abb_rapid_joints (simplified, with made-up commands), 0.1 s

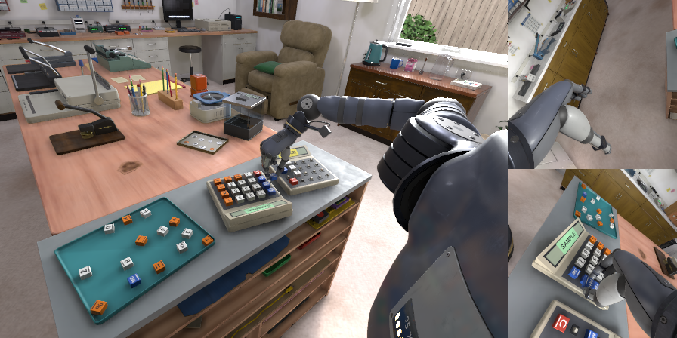R joints 103 118 -111 100 116 -62 -65, 299 -558 76, 1 0 -100, 80 60 1, 7, tips 15 32 124, 15 62 125, 7 45 63, -10 43 56, -22 42 51. L joints 88 51 -61 120 68 -98 61, 503 197 294, 0 0 -100, -100 0 0, 96, tips 15 12 123, 21 -106 124, 4 -106 125, -13 -107 122, -28 -104 102. Torso joints 617. Base. Camera 255 123 534, 13 -83 -55, -98 -19 6
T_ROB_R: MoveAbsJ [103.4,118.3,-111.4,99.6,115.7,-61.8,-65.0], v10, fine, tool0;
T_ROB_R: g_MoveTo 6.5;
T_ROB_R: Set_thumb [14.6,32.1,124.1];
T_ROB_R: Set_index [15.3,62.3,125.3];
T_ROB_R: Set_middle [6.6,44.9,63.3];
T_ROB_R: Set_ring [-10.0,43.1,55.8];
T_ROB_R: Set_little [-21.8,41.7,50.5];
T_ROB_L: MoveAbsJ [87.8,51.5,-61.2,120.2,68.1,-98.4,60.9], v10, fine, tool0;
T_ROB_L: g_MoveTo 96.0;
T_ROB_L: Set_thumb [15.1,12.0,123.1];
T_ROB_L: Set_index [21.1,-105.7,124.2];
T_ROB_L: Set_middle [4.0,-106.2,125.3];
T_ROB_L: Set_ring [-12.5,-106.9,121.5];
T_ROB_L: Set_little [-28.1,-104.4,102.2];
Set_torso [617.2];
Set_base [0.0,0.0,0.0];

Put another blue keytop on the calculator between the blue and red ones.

T_ROB_R: MoveAbsJ [104.8,120.4,-110.4,92.7,116.8,-67.2,-70.7], v300, fine, tool0;
T_ROB_R: g_MoveTo 0.0;
T_ROB_R: Set_thumb [16.2,45.2,119.9];
T_ROB_R: Set_index [17.3,48.6,121.1];
T_ROB_R: Set_middle [6.5,44.4,63.9];
T_ROB_R: Set_ring [-10.3,42.5,56.1];
T_ROB_R: Set_little [-21.3,41.3,51.4];
Set_base [0.1,0.0,0.0];
